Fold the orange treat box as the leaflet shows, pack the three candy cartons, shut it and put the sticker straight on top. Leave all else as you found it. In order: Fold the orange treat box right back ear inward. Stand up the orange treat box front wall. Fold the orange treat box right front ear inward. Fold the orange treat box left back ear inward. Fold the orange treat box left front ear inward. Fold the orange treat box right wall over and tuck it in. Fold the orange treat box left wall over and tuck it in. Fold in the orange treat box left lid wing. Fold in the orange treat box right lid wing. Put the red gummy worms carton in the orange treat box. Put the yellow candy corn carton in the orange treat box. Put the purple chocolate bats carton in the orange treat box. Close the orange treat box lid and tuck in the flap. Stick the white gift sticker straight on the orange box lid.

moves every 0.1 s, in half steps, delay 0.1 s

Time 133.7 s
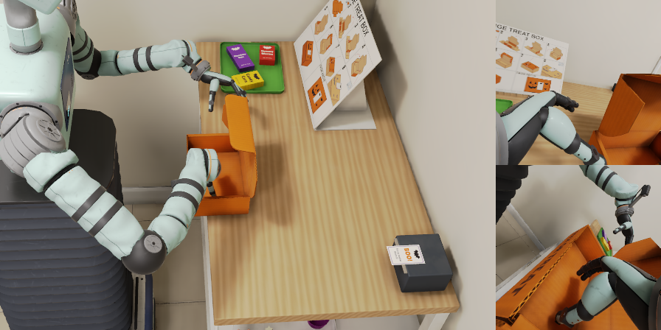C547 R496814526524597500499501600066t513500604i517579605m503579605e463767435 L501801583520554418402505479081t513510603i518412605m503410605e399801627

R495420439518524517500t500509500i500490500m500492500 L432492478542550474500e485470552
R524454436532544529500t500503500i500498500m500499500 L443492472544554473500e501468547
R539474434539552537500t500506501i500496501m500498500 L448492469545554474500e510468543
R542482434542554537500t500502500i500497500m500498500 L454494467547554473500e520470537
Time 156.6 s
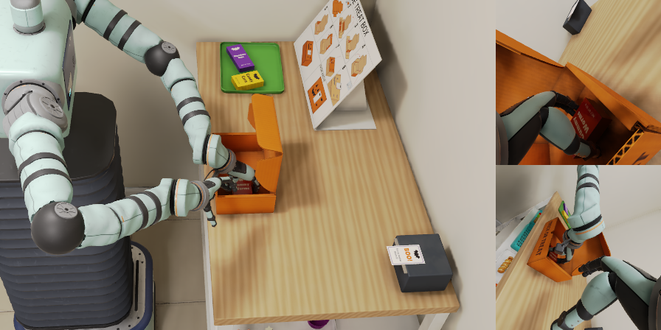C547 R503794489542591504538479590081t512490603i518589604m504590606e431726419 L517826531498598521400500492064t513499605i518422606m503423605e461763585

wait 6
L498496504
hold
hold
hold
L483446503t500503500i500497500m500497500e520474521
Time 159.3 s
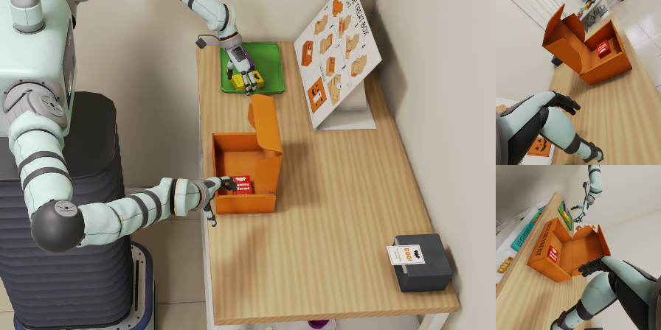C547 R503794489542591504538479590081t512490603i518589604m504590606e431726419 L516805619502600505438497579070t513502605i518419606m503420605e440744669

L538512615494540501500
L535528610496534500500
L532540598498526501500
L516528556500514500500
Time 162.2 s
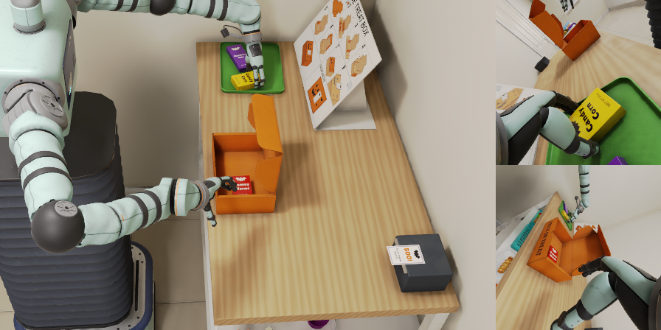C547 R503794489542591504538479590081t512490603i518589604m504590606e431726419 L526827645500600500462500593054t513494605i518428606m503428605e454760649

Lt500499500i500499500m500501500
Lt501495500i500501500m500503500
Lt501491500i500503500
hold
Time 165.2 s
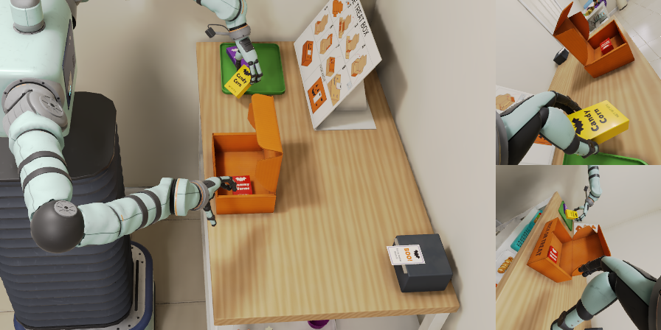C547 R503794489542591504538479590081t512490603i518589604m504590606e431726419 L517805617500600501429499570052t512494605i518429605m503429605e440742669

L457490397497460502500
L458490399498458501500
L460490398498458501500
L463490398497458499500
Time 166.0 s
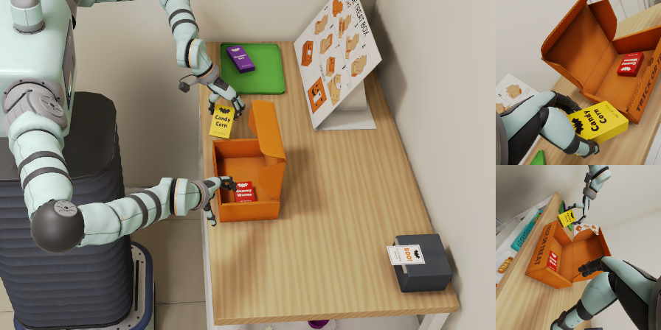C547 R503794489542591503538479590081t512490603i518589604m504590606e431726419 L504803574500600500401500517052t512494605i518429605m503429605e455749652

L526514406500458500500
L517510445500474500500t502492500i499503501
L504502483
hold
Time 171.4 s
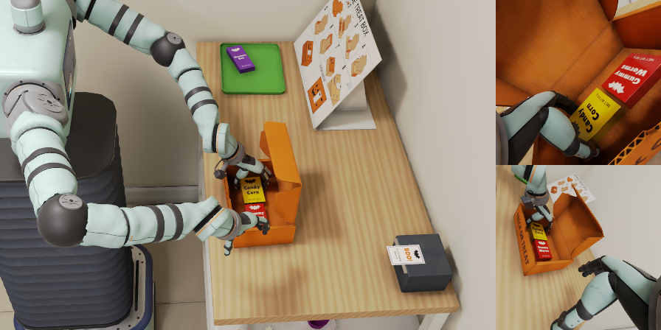C547 R516794464509600502578492562081t512490603i518589604m504590606e434723421 L523827533500600500401500487065t513500604i517422605m503423605e464762594

hold
hold
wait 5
L485446495t500496500i500503500m500501500
L471398492500498500500t500492501i500506501m500503500e521458527
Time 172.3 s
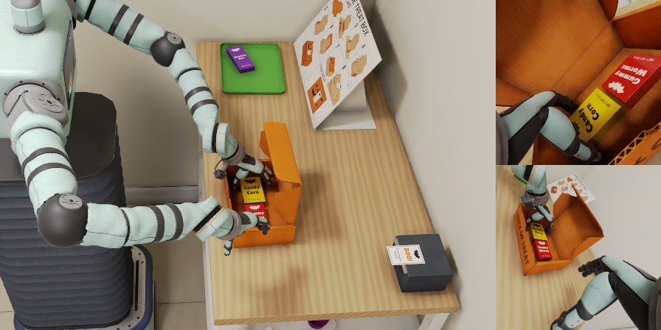C547 R516794464509600502578492562081t512490603i518589604m504590606e434723421 L523827533500600500401500487071t513503604i517419605m503419605e464762594

L455394511500496500500t500497500i500503500m500501500e522458543
L444412539500492500500t500501500i501500500m500501500e517470562
L451440577500490500500i500498500e510482584
L463466608501488502500t500502500e499490602
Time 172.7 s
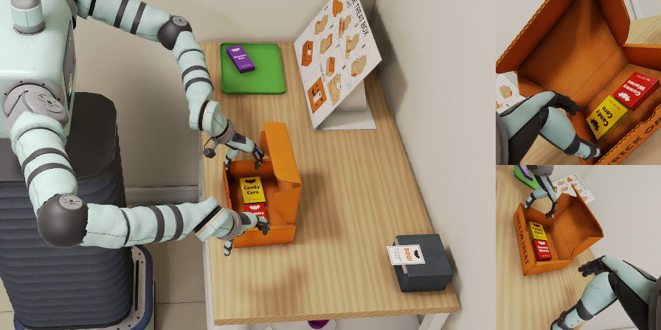C547 R516794464509600502578492562081t512490603i518589604m504590606e434723421 L513805538501600499402501483065t513499605i518423605m503421605e469753610

L479484621501488502500e491492607
L492496627501492502500
L501500627501494502500
L503500626501494502500
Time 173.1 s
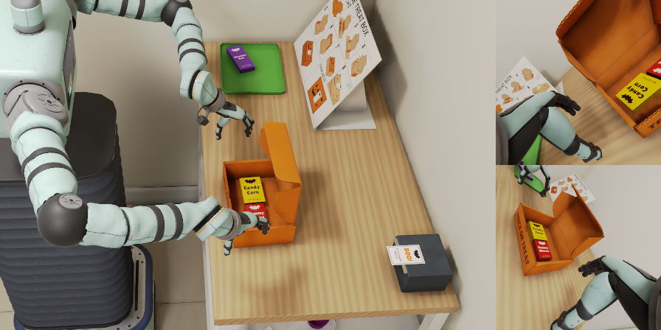C547 R516794464509600502578492562081t512490603i518589604m504590606e434723421 L510803561501600499403501476066t513500605i517421605m503421605e466752628

L503500626501494502500
L505500626
L505502626500496500500
L505502626500494500500e445476574
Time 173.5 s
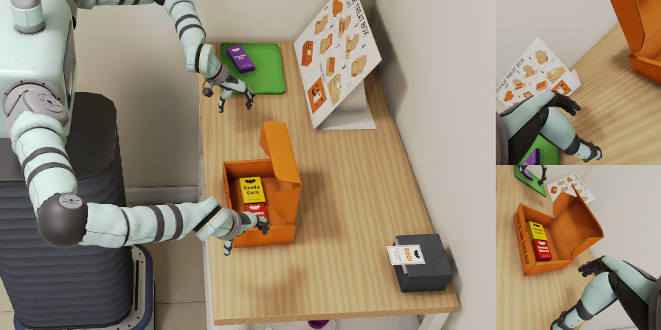C547 R516794464509600502578492562081t512490603i518589604m504590606e434723421 L511804592500600499404500472066t513500605i517421605m503421605e453750655

L506502623500494500500
L506502623500494500500
L504502624502494499500
L504500624502494499500
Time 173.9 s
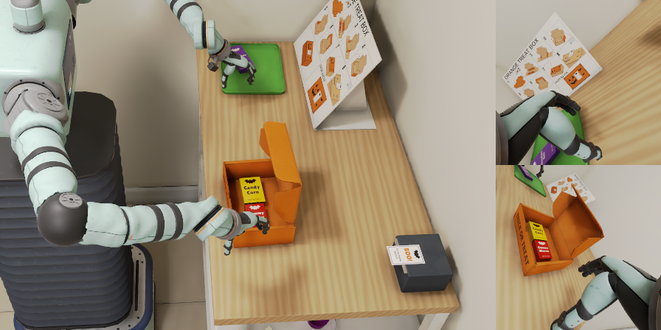C547 R516794464509600502578492562081t512490603i518589604m504590606e434723421 L513805620500600499405500468066t513500605i517421605m503421605e439744669

L506500623
L506502623500496500500
L506504623500494500500
L505510622500494500500e470486516
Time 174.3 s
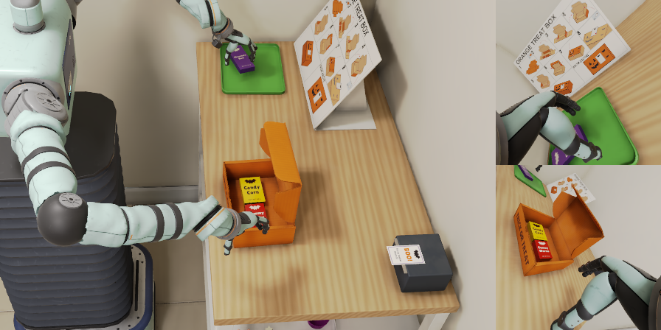C547 R516794464509600502578492562081t512490603i518589604m504590606e434723421 L514806644500600499406500465066t513500605i517421605m503421605e431741675

L505526617502494499500e482496509
L504538606502496499500
L502526564
L498508520
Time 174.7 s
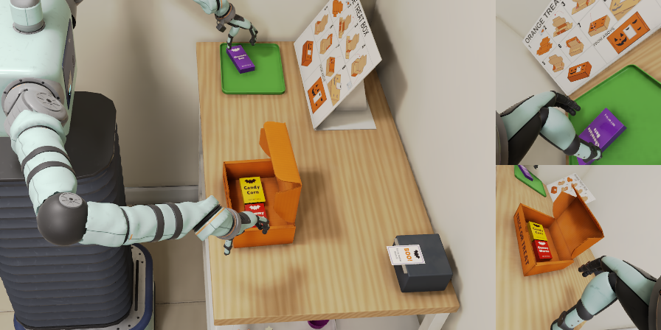C547 R516794464509600502578492562081t512490603i518589604m504590606e434723421 L515812672500600499408500462066t513500605i517421605m503421605e426740677

hold
hold
hold
hold
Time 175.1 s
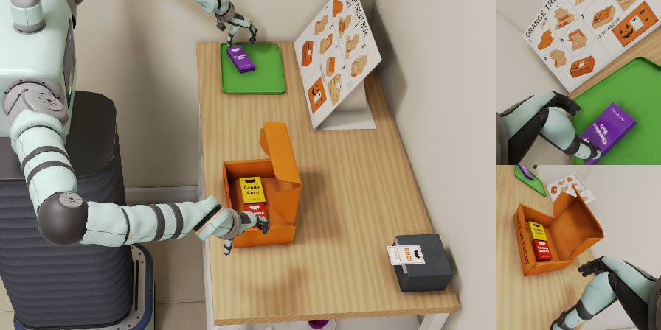C547 R516794464509600502578492562081t512490603i518589604m504590606e434723421 L515813672500600500408500462066t513500605i517421605m503421605e426740677

L499498498
L500498496
hold
hold
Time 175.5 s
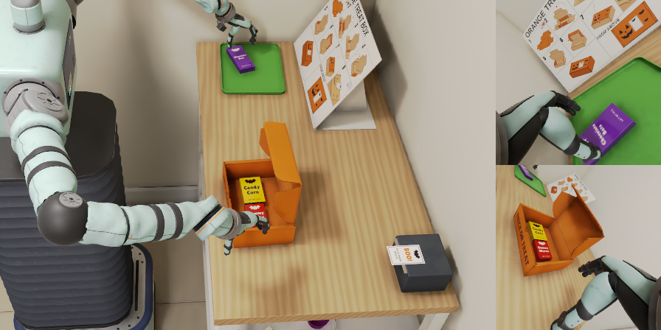C547 R516794464509600502578492562081t512490603i518589604m504590606e434723421 L516813672500600500408500462066t513500605i517421605m503421605e426741677

hold
L497534499
L499568498
L500564500
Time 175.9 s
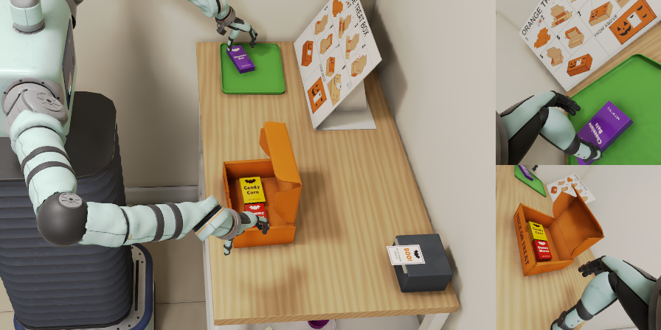C547 R516794464509600502578492562081t512490603i518589604m504590606e434723421 L516820672500600500408500462066t513500605i517421605m503421605e427745676

L500544500
L497520499
hold
hold
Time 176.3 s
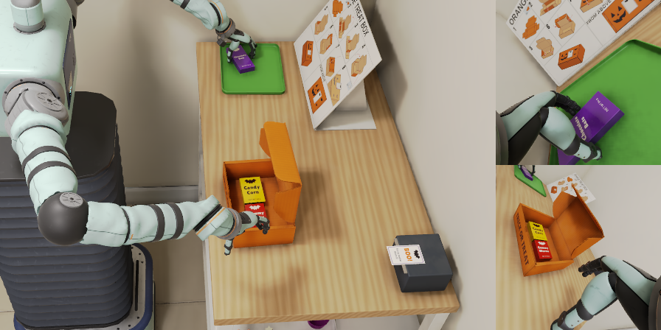C547 R517794464509600502578492562081t512490603i518589604m504590606e434723421 L516827672500600500408500462066t513500605i517421605m503421605e428749675

L497498499t500498500i500502500m500503500
Lt500492500i500508500m500509500
Lt500488500i500511500m500511500
Lt500497500i500501500m500501500
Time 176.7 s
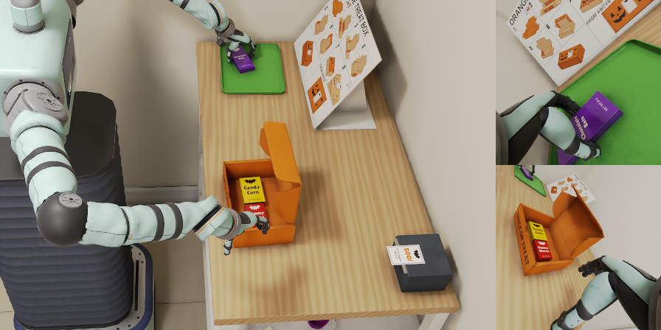C547 R516794464509600502578492562081t512490603i518589604m504590606e434723421 L516827672500600500408500462053t513494605i517428606m503428605e428749675

Lt500493500i500504500m500502500
Lt500493500i500503500m500502500
Lt500492500i500505500
Lt500493500i500505500m500504500
hold
Lt501493499i500505499
Lt501492499
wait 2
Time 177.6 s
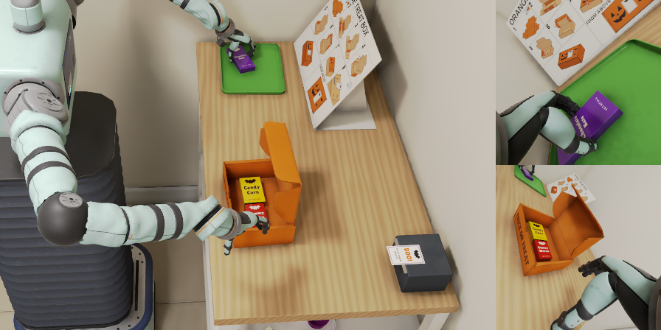C547 R516794464509600502578492562081t512490603i518589604m504590606e434723421 L516827672500600500408500462048t513491605i517430605m503430605e428749675

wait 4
L498496501
hold
L498496501500498500500
hold
hold
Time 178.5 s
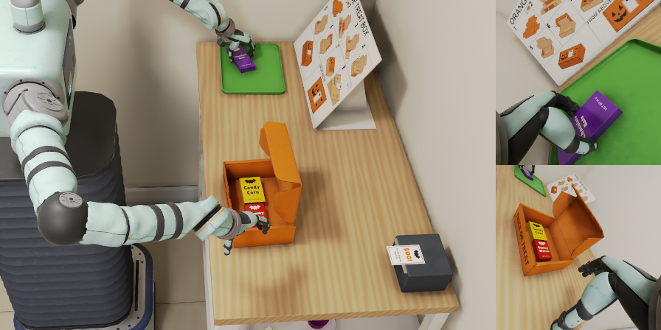C547 R516794464509600502578492562081t512490603i518589604m504590606e434723421 L516827672500600500408500461048t513490605i517430605m503430605e429749674

L494456490
L487416475
L479398454
L474398443e485442514
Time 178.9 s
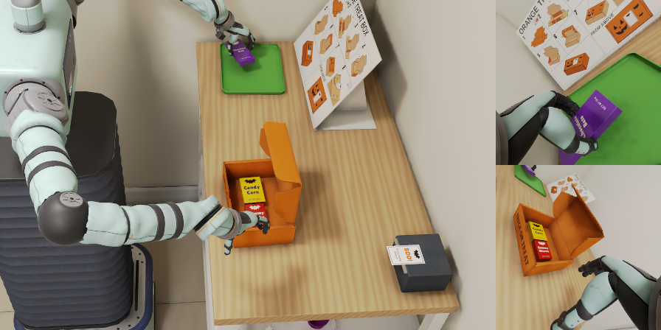C547 R516794464509600502578492562081t512490603i518589604m504590606e434723421 L514813666500600500408500461048t513490605i517430605m503430606e425741678

L482434459
L493476485
Lt499493499i500505500
hold
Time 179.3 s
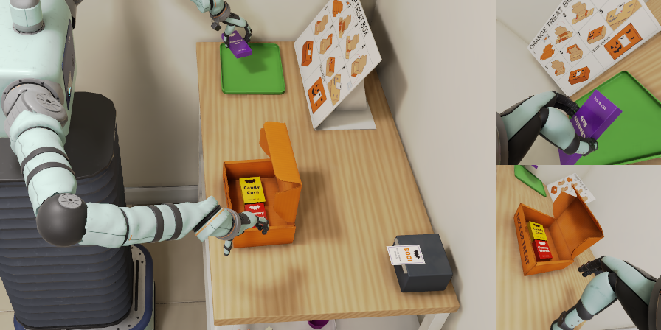C547 R516794464509600502578492562081t512490603i518589604m504590606e434723421 L511805661500600500408500461048t513490605i517430605m503430606e424736679

hold
hold
B500497500
B501487500
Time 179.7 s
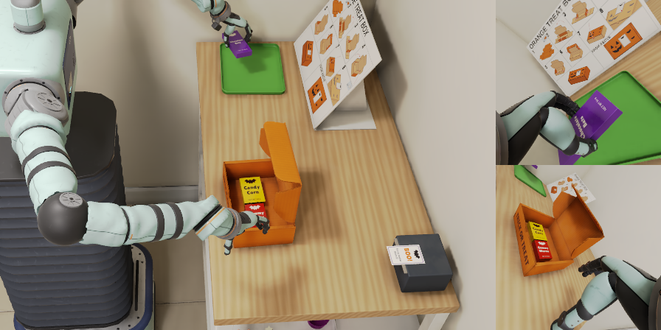C547 R516794464509600502578492562081t512490603i518589604m504590606e434723420 L512805661500600500408500461048t512491604i517430605m503430606e424736678

B503473500
B504460500
B504450500
B505444500
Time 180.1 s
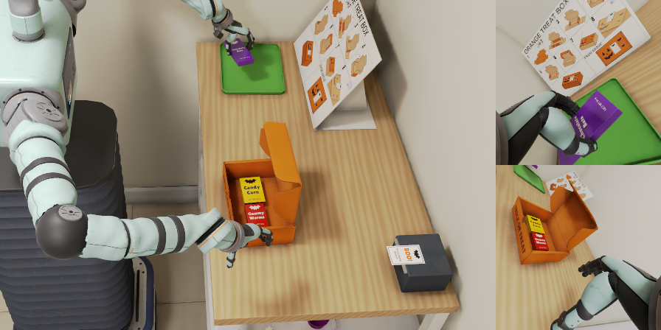C547 R519794449509600501578492562081t512490603i518589604m504590606e437723404 L515805646500600499408500461048t512491604i517430605m503430606e427736662

B505442500
Lt501492500m500503499 B505444500
L495500508500500500500 B504450500
B503459500
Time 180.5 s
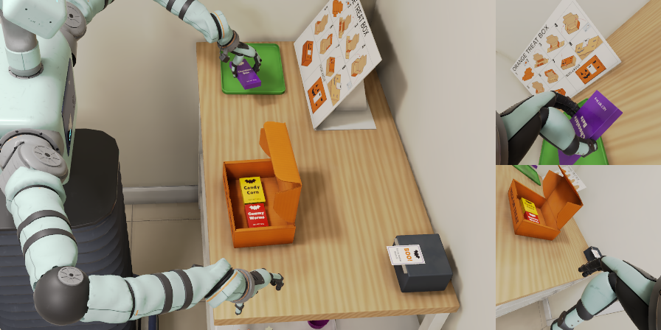C547 R524794422509600502578492562081t512490603i518589604m504590606e441723380 L519804620500600501408500461048t512491604i517430605m503430605e431736638

B503471500
B502485500
hold
hold
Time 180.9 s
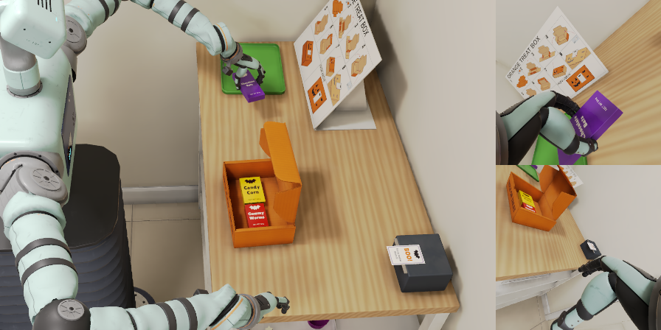C547 R525794414509600502578492562081t512490603i518589604m504590606e443723372 L520804612500600501408500461048t513491605i517430605m503430605e432736630

hold
hold
hold
hold
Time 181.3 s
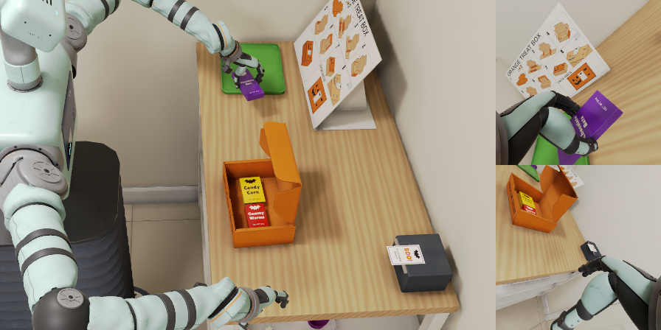C547 R525794416509600501578492562081t512490603i518589604m504590606e443723372 L520805614500600500408500461048t513491605i517430605m503430605e432736630

hold
hold
hold
L484494456500506500500
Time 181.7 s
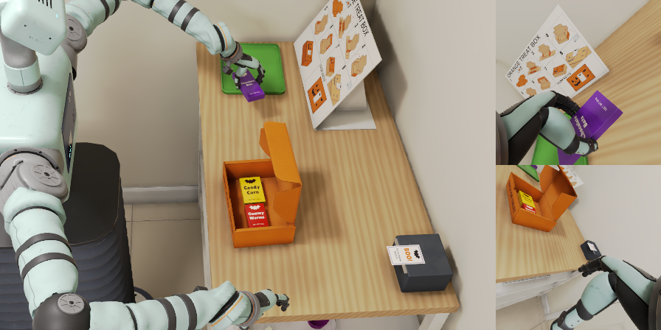C547 R525794416509600502578492562081t512490603i518589604m504590606e443723372 L520805613500600500408500461048t513491605i517430605m503430605e433736630

L473490406500512500500
L472488390500512500500
L471490389500512500500
L469490390500514500500
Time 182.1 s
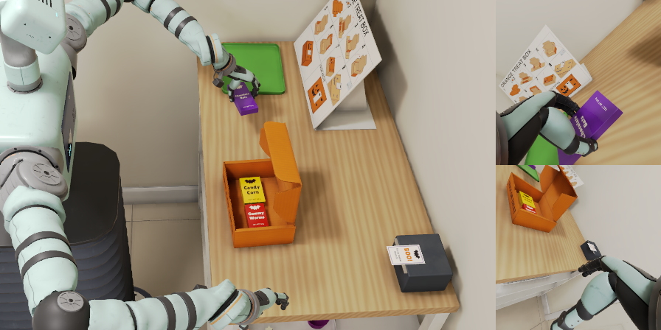C547 R525794415509600502578492562081t512490603i518589604m504590606e443723372 L514803590500600500405500469048t513491605i517430605m503430605e436738628

L470490391498514501500
L474492394498514501500
L478492393500512500500e553520465
L486494391500510500500e563522454
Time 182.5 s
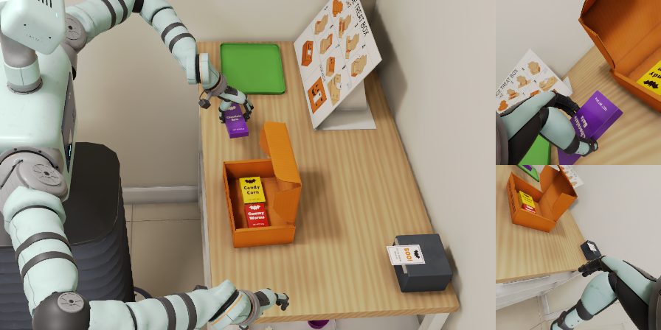C547 R525794416509600502578492562081t512490603i518589604m504590606e443723372 L509802566500600500402500479048t513491605i517430605m503430605e445743622

L499496388498508501500
L509498389498508501500
L514498390500506500500
L518502392500504500500
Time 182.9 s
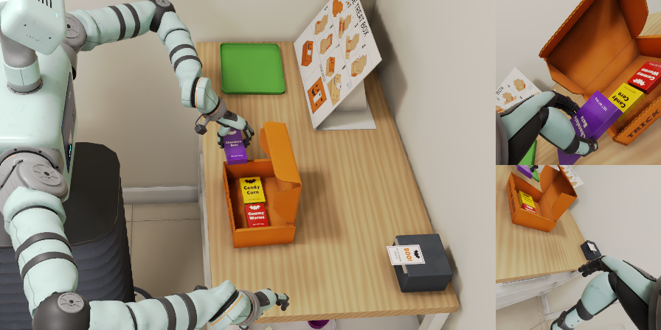C547 R525794415509600502578492562081t512490603i518589604m504590606e443723372 L511802544500600500401500484048t513491605i517430605m503430605e457748612

L524506395497504499500
L531512398
L532514407
L519508443
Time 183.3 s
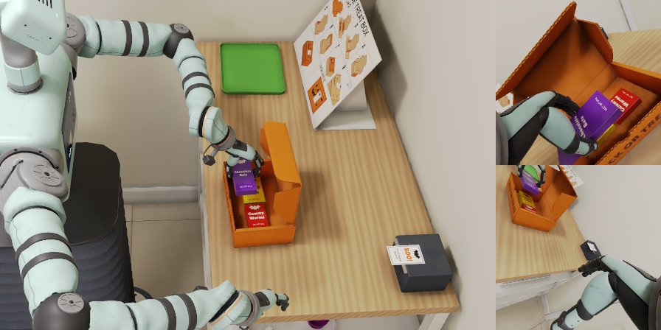C547 R525794415509600502578492562081t512490603i518589604m504590606e443723372 L518805518499600500401499486048t513491605i517430605m503430605e471755587

hold
L498498504499500498500
hold
L503504505e502496496
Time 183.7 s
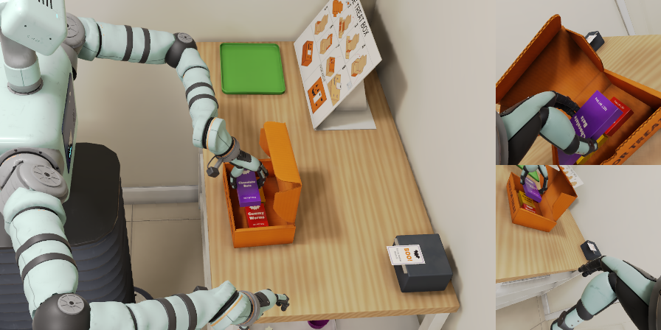C547 R525794415509600502578492562081t512490603i518589604m504590606e443723372 L519805516500600500401500486048t513491605i517430605m503430605e472755584

L522536505
L536568506
L529570505
L513552506
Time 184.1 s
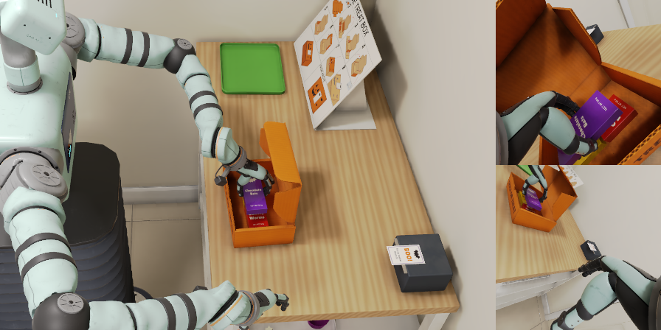C547 R525794415509600502578492562081t512490603i518589604m504590606e443723372 L525818517500600500401500486048t513491605i517430605m503430605e471760581

L502526503
L498506504t501494499i500503500
L497498502t500498500i500501500m500501500
Lt500501500i500499500m500499500
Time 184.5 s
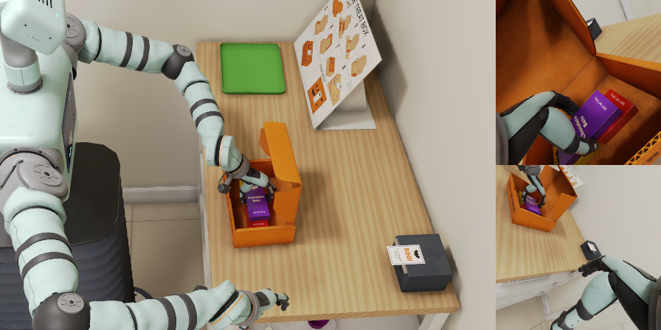C547 R525794415509600502578492562081t512490603i518589604m504590606e443723372 L525821517500600500401500486049t513491604i517430605m503430605e470762581

Lt500501500i500499500m500498500
Lt500502500i500498500m500498500
Lt500502500i500497500m500497500
Lt500506500i500494500m500494500
Lt500507500i500494500m500494500
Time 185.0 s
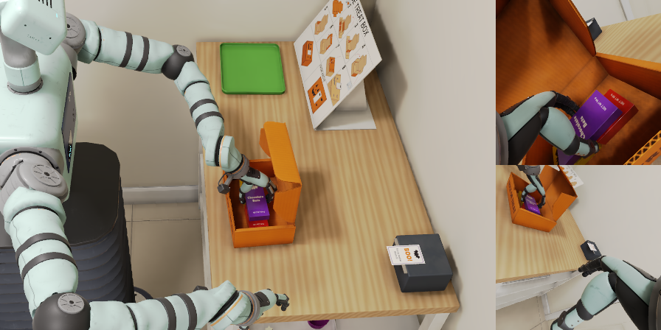C547 R525794415509600502578492562081t512490603i518589604m504590606e443723372 L525821517500600500401500486056t513494604i518426605m503426605e470762581

hold
hold
Li500499500
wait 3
L481454500t500494500i500506500m500506500
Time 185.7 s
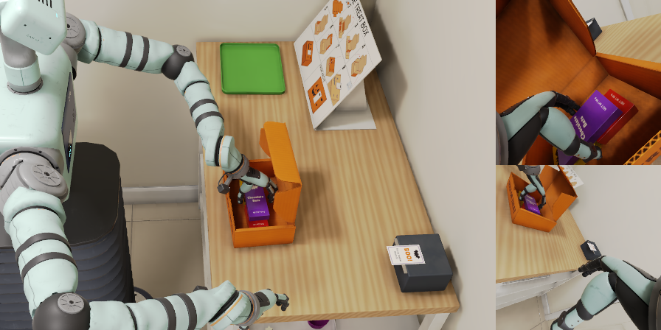C547 R525794415509600502578492562081t512490603i518589604m504590606e443723372 L525821517500600500401500486066t513500604i518422605m503422605e470762581

L463412497t500488500i500512500m500511500e512460519
L445404494501504497500t500488500i500512500m500512500
L434406492502506496500t500498500i500501500m500501500
L434404489503508493500t500494500i500504500m500502500
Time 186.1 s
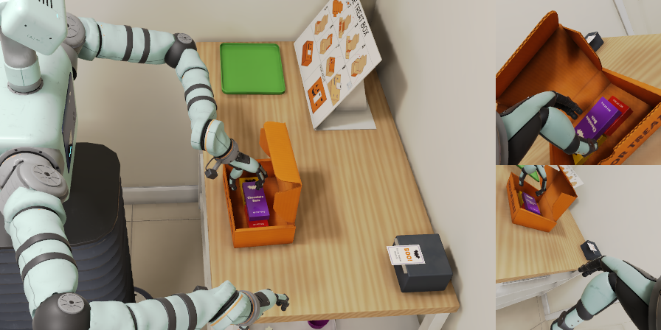C547 R525794415509600502578492562081t512490603i518589604m504590606e443723372 L515802515503600500401503489045t513490605i518432605m503432605e472754586

L447402486502508492500t500497500m500503500
L473396484503508493500t500498500i500503500m500502500
L500392481503508493500t500494499i500505499m500504499
L524394482501508494500t500499500i500501500m500501500
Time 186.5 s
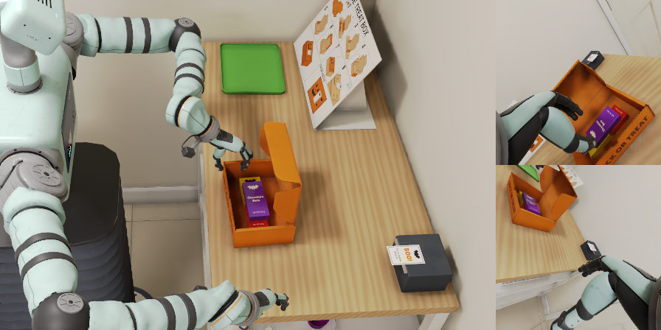C547 R525794415509600502578492562081t512490603i518589604m504590606e443723372 L509780511509600501401509495040t513487604i518435605m503434605e476741585

L545404489501506494500t500495500i500503500m500502500
L570428499501504494500t500501500i500498500m500500501
L591452507500504496500
L601476510500504496500i500498500
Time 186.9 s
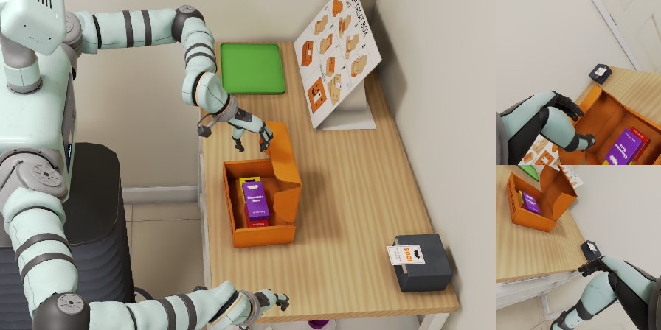C547 R525794415509600502578492562081t512490603i518589604m504590606e443723372 L525764510512599502401512499037t513485604i518436605m503435605e477734581

L599498512
L572526510500502500500t500501500
L540544508499502503500
L515532505499500503500
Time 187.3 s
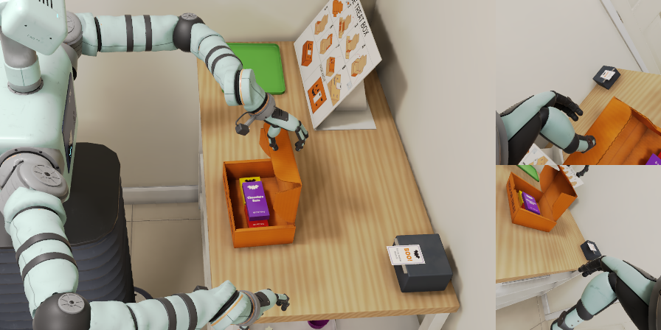C547 R525794415509600502578492562081t512490603i518589604m504590606e443723372 L541767512511599502401511501039t513486604i518435605m503435606e478736578

L500512504
L495500503499500498500
L497498502
hold
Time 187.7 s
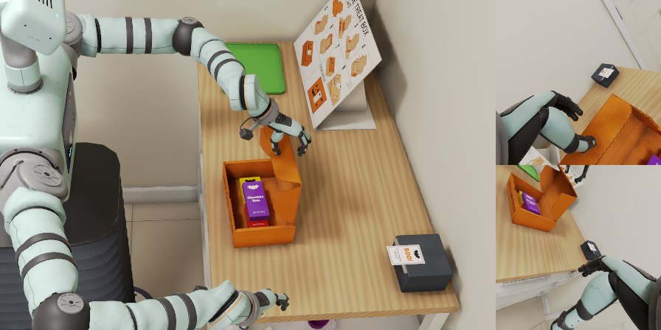C547 R525794415509600502578492562081t512490603i518589604m504590606e442723372 L542770512510599501401510500039t513486604i518435605m503435606e478739577

R498490508500502500500t500508502i500497501m500497500 L498494504
R494458539502512499500t500513501i500492501m500491499 L491470512498500501500
R489424570503524498500t500516501i500488501m500488500 L486448527494502501500t500497500i500502500m500504499
R486410587502530496500t500512500i500488500m500489500 L483456548485504502500t500495500i500505500m500506499
